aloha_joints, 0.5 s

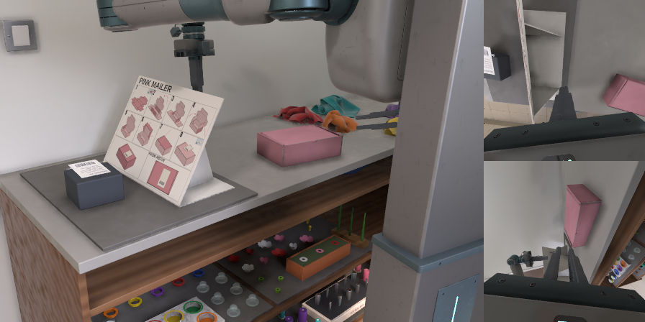R joints 49 77 -119 128 -92 -43 -118, 407 -251 999, 73 64 -22, -35 7 -93, 19. L joints 82 34 -86 89 -89 95 -98, 622 198 1075, -16 1 -99, 45 -89 -8, 0. Torso joints 873. Base. Camera -638 716 1381, 83 -44 -35, -46 -89 2
[1.429, 0.595, -1.495, 1.554, -1.561, 1.663, -1.705, 0.00, 0.856, 1.341, -2.080, 2.234, -1.597, -0.743, -2.054, 0.15, 0.873, 0.000, 0.000, 0.000]

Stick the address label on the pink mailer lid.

[1.429, 0.594, -1.496, 1.555, -1.561, 1.664, -1.703, 0.00, 0.856, 1.342, -2.080, 2.232, -1.602, -0.743, -2.047, 0.15, 0.873, -0.003, 0.114, -0.156]
